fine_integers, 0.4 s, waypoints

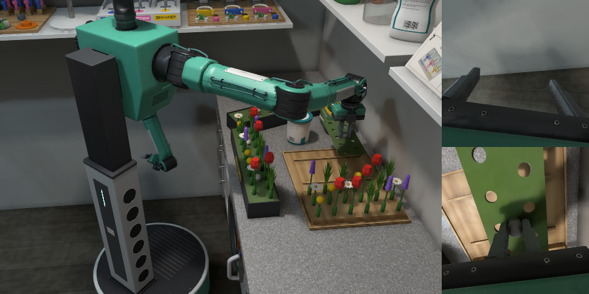R 462 -698 1068, 2 0 -100, 65 -76 1, 22. L 330 286 586, 24 87 -44, 59 -49 -64, 110. Base. Camera -894 -1175 1939, 65 52 -56, 62 -79 -2
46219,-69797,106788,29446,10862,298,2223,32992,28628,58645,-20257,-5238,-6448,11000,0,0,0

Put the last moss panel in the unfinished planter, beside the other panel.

53519,-62593,110980,31108,4364,178,52,32984,28606,58653,-20263,-5240,-6450,11000,-20,-13,-7
